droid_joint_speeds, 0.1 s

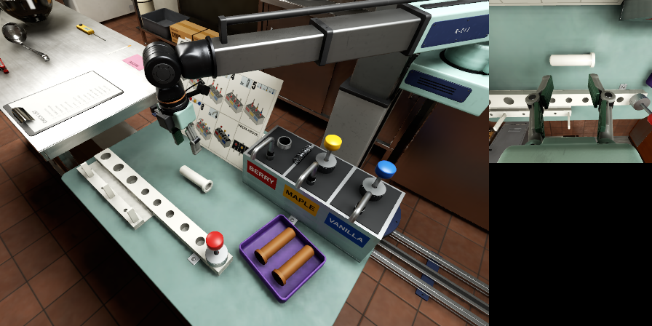R joints 122 89 222 222 0 -94 -35, -427 -745 144, 4 8 -100, 100 5 4, 54. Torso joints 705. Base. Camera 5 -1039 634, -41 52 -75, 77 64 2

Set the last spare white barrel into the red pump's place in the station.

[-0.08, -0.07, -0.004, -0.004, -0.05, 0.03, 1.81, 0.44, 0.000, 0.000, 0.000, 0.00]
